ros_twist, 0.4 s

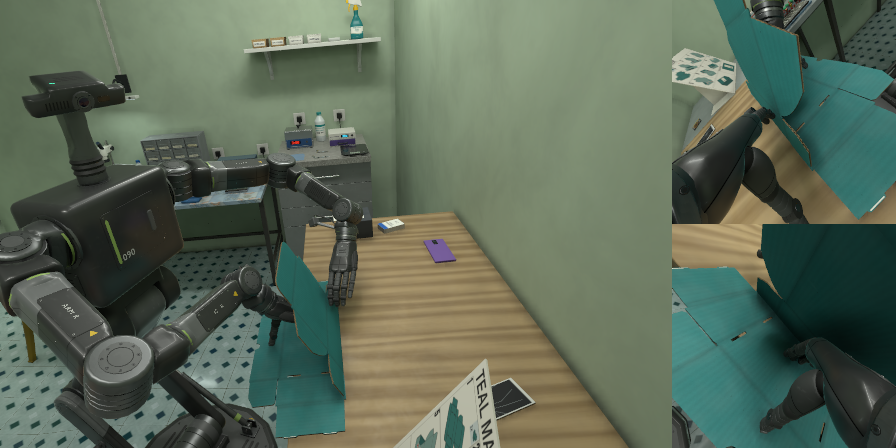R 412 60 869, -2 -2 -100, 79 61 -3, 96, tips 16 -11 123, 21 103 125, 5 104 125, -13 105 121, -28 102 103. L 478 245 893, 0 -1 -100, -10 100 -1, 96, tips 15 36 106, 21 -131 107, 4 -130 108, -13 -131 104, -31 -125 83. Base. Camera 805 -613 1548, -32 84 -44, 95 31 -8

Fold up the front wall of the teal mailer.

right_twist: {linear: {x: 0.001, y: -0.001, z: 0.000}, angular: {x: 0.00, y: 0.00, z: 0.00}}
right_gripper: {position: 0.096}
right_thumb: {thumb_x: 0.000, thumb_y: 0.000, thumb_z: 0.000}
right_index: {index_x: 0.000, index_y: 0.000, index_z: 0.000}
right_middle: {middle_x: -0.003, middle_y: 0.001, middle_z: 0.001}
right_ring: {ring_x: 0.000, ring_y: 0.000, ring_z: 0.000}
right_little: {little_x: 0.000, little_y: 0.000, little_z: 0.000}
left_twist: {linear: {x: 0.052, y: 0.102, z: -0.012}, angular: {x: 0.01, y: 0.00, z: 0.39}}
left_gripper: {position: 0.096}
left_thumb: {thumb_x: 0.000, thumb_y: 0.000, thumb_z: 0.000}
left_index: {index_x: 0.002, index_y: 0.000, index_z: 0.000}
left_middle: {middle_x: 0.000, middle_y: 0.000, middle_z: 0.000}
left_ring: {ring_x: 0.000, ring_y: 0.000, ring_z: 0.000}
left_little: {little_x: 0.000, little_y: 0.000, little_z: 0.000}
cmd_vel: {linear: {x: 0.000, y: 0.000}, angular: {z: 0.000}}
